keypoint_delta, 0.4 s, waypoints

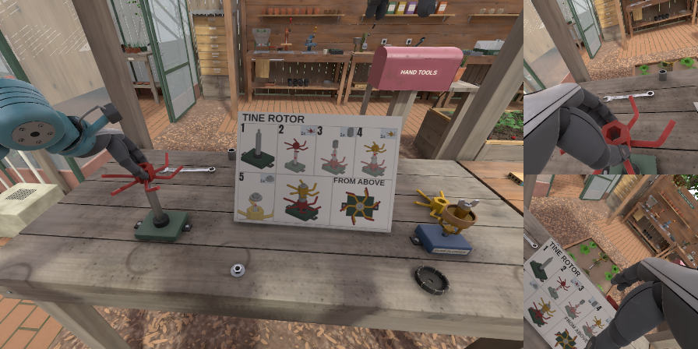R 177 -16 361, 0 100 0, -6 0 100, 96, tips 15 -12 123, 21 106 124, 4 106 125. L -266 269 407, 38 91 18, 43 0 -90, 32, tips 15 -24 124, 21 -71 126, 4 -71 125. Base. Head -4 35. Camera 461, 0 57 82, 100 0 0

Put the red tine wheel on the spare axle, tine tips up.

R500500500 L498570497494500520507499492t502484496i500511497m500505498 B500500500
